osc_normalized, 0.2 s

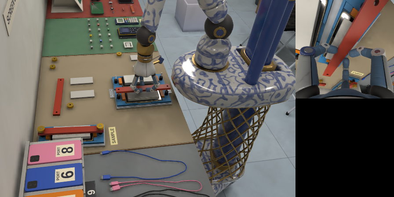R 358 52 60, -1 8 -100, 0 100 8, 27, tips 0 -27 133, 14 12 129, -14 12 129. Base. Camera 584 1027 892, -19 -73 -66, -98 19 7

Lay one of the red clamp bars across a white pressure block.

[0.000, 0.000, -0.019, 0.000, 0.000, 0.000, 0.83, 0.000, 0.000, 0.000, 0.000, 0.000, 0.000, 0.000, 0.000, 0.000, 0.000, 0.000, 0.000]
